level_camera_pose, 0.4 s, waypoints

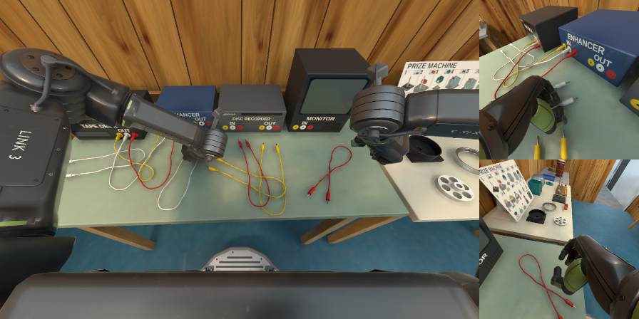R 340 345 292, 8 91 40, 98 0 -20, 7, tips 18 31 107, 18 63 108, 6 43 75, -10 40 66, -22 39 60. L -146 498 400, 10 92 39, 97 -1 -24, 4, tips 18 -34 105, 18 -61 106, 6 -43 73, -10 -40 65, -22 -39 59. Base. Head 0 54. Camera 1326, 0 81 59, 100 0 0
R585586323508591540598500480007t500500500i500500500m500500500r500500500l500500500 L463625350510592539597499476004t500500500i500500500m500500500r500500500l500500500 B500500500 E500500

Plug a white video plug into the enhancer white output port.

Rl501500499 L463628350510592539597499477006t499502501i499499501m500500501r500500501l500500501 E499500
